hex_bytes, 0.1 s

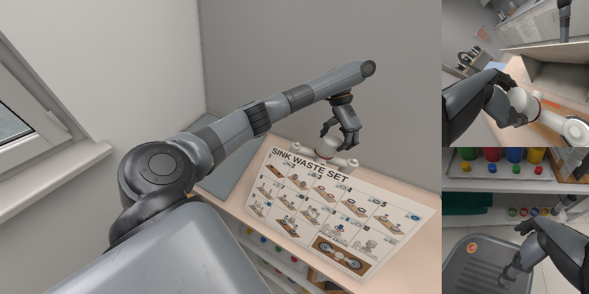R 151 987 -51, -52 85 9, 78 43 46, 96, tips 17 -13 122, 29 106 123, 6 107 125, -18 107 121. L 424 386 408, 0 100 0, -44 0 90, 61, tips 17 -9 124, 27 -86 125, 6 -86 125, -14 -43 56. Base. Head 54 46. Camera 1465, 0 72 70, 100 0 0

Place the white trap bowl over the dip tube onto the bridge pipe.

8008008008008008000008008008008008008008008008008008008008078048017FC7F96F45B3800800800800800800800800800800800800800800800800800
